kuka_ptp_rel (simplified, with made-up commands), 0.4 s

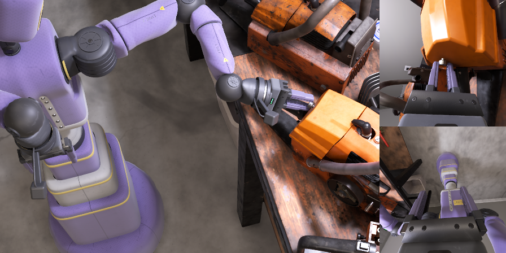R joints 152 -9 -126 50 -20 102 -133, 325 51 339, 0 0 -100, 0 -100 0, 68. L joints 89 111 -96 108 11 -65 26, 251 599 168, 33 90 -27, 26 -36 -89, 16. Torso joints 398. Camera 858 245 1367, -46 6 -89, 25 97 -6

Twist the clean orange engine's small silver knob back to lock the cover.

R: PTP_REL {A1 0.01, A2 -0.09, A3 0.03, A4 -0.07, A5 0.03, A6 0.04, A7 0.06}
L: PTP_REL {A1 -3.12, A2 -1.95, A3 -2.18, A4 -0.16, A5 -8.83, A6 -4.00, A7 -0.36}
L: GRIP(0.3)
